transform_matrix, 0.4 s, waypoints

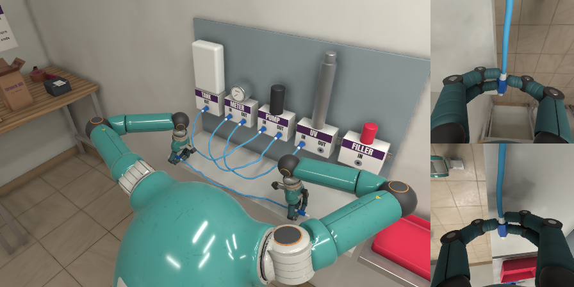R 397 -147 30, 13 -20 -97, 99 4 13, 10, tips 0 -15 129, 12 10 130, -12 14 130. L 390 403 35, 6 19 -98, -99 10 -4, 10, tips 0 15 129, 12 -10 130, -12 -14 131. Base. Camera -338 -351 902, 63 48 -60, 58 -82 -5
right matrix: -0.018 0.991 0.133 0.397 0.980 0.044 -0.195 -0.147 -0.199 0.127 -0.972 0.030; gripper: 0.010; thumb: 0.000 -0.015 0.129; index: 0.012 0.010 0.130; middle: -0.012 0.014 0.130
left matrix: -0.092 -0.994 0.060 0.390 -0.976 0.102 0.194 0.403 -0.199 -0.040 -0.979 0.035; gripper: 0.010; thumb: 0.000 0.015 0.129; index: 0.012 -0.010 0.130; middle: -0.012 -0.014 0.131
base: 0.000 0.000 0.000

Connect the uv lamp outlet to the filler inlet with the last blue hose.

right matrix: -0.212 0.942 0.261 0.402 0.949 0.262 -0.173 -0.137 -0.232 0.211 -0.950 0.056; gripper: 0.000; thumb: 0.000 -0.002 0.122; index: 0.012 0.000 0.125; middle: -0.012 0.003 0.125
left matrix: -0.311 -0.948 -0.071 0.324 -0.941 0.296 0.165 0.383 -0.135 0.118 -0.984 0.089; gripper: 0.000; thumb: 0.000 -0.002 0.118; index: 0.012 0.005 0.121; middle: -0.012 0.001 0.122
